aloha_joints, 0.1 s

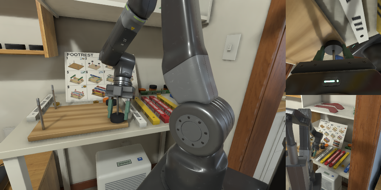R joints 8 26 107 22 63 45, 369 -29 38, -17 35 -92, -91 -42 1, 56. Torso joints 431. Base. Camera 12 324 286, 54 -79 -30, -82 -58 4
[0.133, 0.448, 1.861, 0.378, 1.093, 0.782, 0.51, 0.431, 0.000, 0.000, 0.000]

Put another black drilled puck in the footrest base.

[0.133, 0.456, 1.864, 0.380, 1.081, 0.778, 0.39, 0.431, 0.000, 0.000, 0.000]
